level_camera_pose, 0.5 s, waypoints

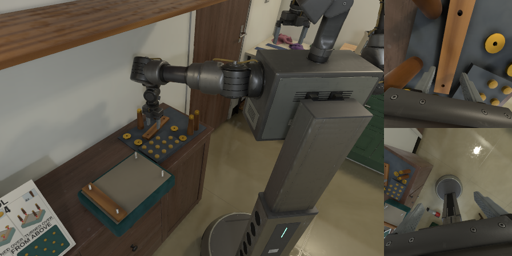R 450 390 1105, 0 100 0, 99 0 13, 110. L -163 912 1112, 0 100 -1, 88 0 -47, 55. Base. Camera 970, 4 64 77, 100 -6 0
R612597526500600500599500513110 L459728528500600499588500453055 B500500500

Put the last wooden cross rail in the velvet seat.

L459737529500600500589500454055
